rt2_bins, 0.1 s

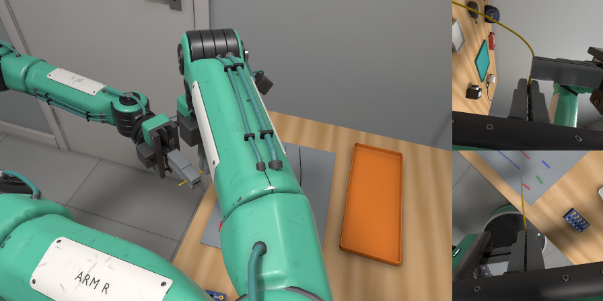R 321 -448 1024, -5 3 -100, -54 -84 0, 1. L 292 -433 1014, -54 -84 0, 1 0 100, 3. Camera -70 -609 1506, 65 21 -73, 32 -95 1

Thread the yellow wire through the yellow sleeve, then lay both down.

0 128 128 128 128 128 128 247 128 128 128 128 128 128 244
